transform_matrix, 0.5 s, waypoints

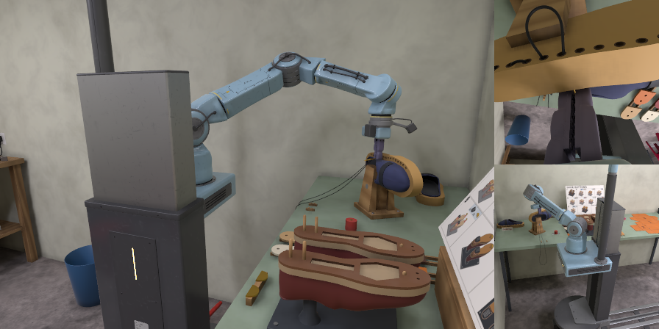R 248 -560 997, -7 0 -100, -86 -50 6, 2. Base. Camera -826 -557 1222, 90 36 -24, 37 -93 -2
matrix: 0.497 -0.865 -0.072 0.248 -0.867 -0.498 0.000 -0.560 -0.036 0.063 -0.997 0.997; gripper: 0.002
base: 0.000 0.000 0.000

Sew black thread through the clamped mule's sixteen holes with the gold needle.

matrix: 0.566 -0.819 -0.095 0.222 -0.818 -0.572 0.065 -0.500 -0.107 0.041 -0.993 1.009; gripper: 0.000
